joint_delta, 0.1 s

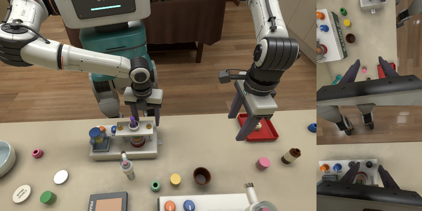R joints 91 -1 -111 85 -87 69 -72, 401 63 87, 0 0 -100, 38 92 0, 72. L joints 104 40 -115 67 106 -80 101, 573 324 197, 0 0 -100, -98 21 0, 72. Torso joints 409. Base. Camera 819 29 663, -64 13 -76, 24 97 -4

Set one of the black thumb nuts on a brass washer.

R489497493493492493499468 B500500500
